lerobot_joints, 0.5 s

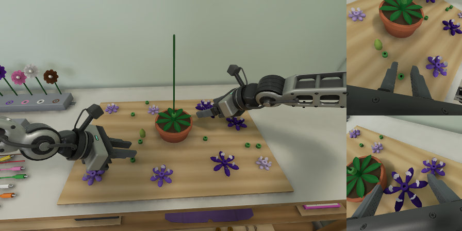R joints 99 62 -121 106 -112 20 23, 537 -223 91, 61 42 -67, 57 -82 0, 89. L joints 114 33 -147 116 -58 -6 -27, 430 51 69, 28 -69 -67, -93 -38 0, 26. Torso joints 338. Base. Head -11 42. Camera 122 -16 457, 73 -14 -67, -19 -98 0
{"right_j1.pos": 99.0, "right_j2.pos": 62.3, "right_j3.pos": -121.1, "right_j4.pos": 106.1, "right_j5.pos": -111.5, "right_j6.pos": 19.8, "right_j7.pos": 23.5, "right_grip.pos": 80, "left_j1.pos": 113.9, "left_j2.pos": 32.7, "left_j3.pos": -147.3, "left_j4.pos": 115.8, "left_j5.pos": -58.1, "left_j6.pos": -5.8, "left_j7.pos": -27.2, "left_grip.pos": 24, "t1.pos": 337.7, "forward.pos": 0.0, "left.pos": 0.0, "turn_left.pos": 0.0, "pan.pos": -11.1, "tilt.pos": 42.0}

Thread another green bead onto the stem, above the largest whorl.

{"right_j1.pos": 114.6, "right_j2.pos": 64.4, "right_j3.pos": -116.7, "right_j4.pos": 112.5, "right_j5.pos": -88.8, "right_j6.pos": 34.6, "right_j7.pos": 9.2, "right_grip.pos": 78, "left_j1.pos": 113.5, "left_j2.pos": 32.6, "left_j3.pos": -147.3, "left_j4.pos": 115.6, "left_j5.pos": -58.2, "left_j6.pos": -6.0, "left_j7.pos": -27.3, "left_grip.pos": 24, "t1.pos": 339.8, "forward.pos": -0.1, "left.pos": 0.0, "turn_left.pos": 0.0, "pan.pos": -11.1, "tilt.pos": 42.0}
